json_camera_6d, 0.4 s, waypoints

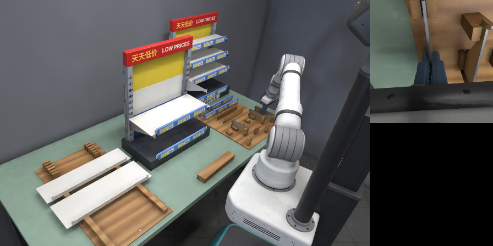R 473 -67 1750, -20 74 64, -69 36 -63, 2. Base. Camera 937, 8 -82 -57
{"arm": {"position": [0.473, -0.067, 1.750], "rotation": [0.691, 0.574, -0.439, -0.693, 0.357, -0.626], "gripper": 0.002}, "base": [0.000, 0.000, 0.000]}

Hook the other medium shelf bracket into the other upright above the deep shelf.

{"arm": {"position": [0.468, -0.109, 1.711], "rotation": [0.690, 0.573, -0.442, -0.694, 0.352, -0.628], "gripper": 0.000}, "base": [0.000, 0.000, 0.000]}
